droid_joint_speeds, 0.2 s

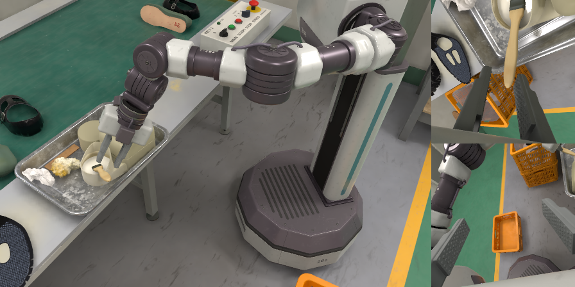R joints 119 39 -51 144 -63 12 -6, 330 23 416, 31 79 -53, 81 -51 -29, 104. L joints 99 25 -101 62 -69 -14 -152, 744 256 124, 50 14 -85, -86 17 -48, 31. Torso joints 592. Camera 678 919 842, -20 -67 -72, -97 25 4

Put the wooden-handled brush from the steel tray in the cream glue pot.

[0.00, 0.00, 0.00, 0.00, 0.00, 0.00, 0.00, 0.00, 0.00, 0.00, 0.00, 0.00, 0.00, 0.00, 0.00, 0.70, 0.000]
